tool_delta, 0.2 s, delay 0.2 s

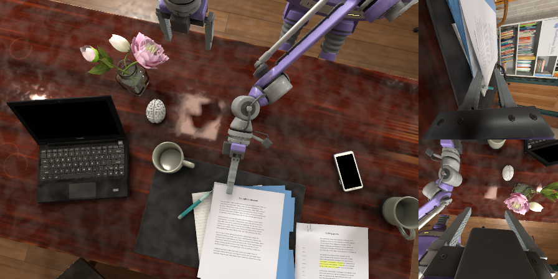R -44 610 330, 0 100 0, -97 0 23, 80. L 62 879 7, -17 31 -94, -5 -95 -30, 27. Camera 923, 0 99 17, 100 0 0

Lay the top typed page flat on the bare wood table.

R500500500 L500500500500500500474
